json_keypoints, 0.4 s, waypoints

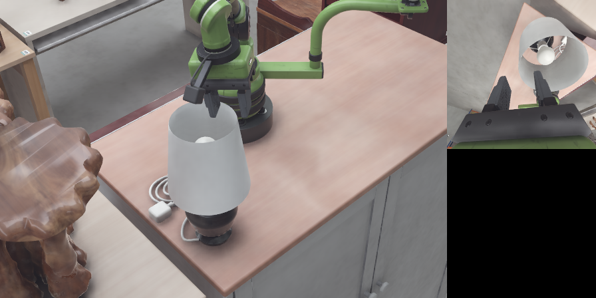R 373 27 335, 1 12 -99, -14 -98 -12, 44. Camera 1213 123 978, -75 -10 -66, -8 99 -5
{"arm": {"points": [371.8, 12.6, 454.7, 377.9, 57.9, 339.2, 369.1, -4.9, 331.7]}}

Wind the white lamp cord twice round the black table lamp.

{"arm": {"points": [376.2, 20.9, 414.4, 386.9, 65.8, 299.1, 372.4, 4.0, 291.4]}}
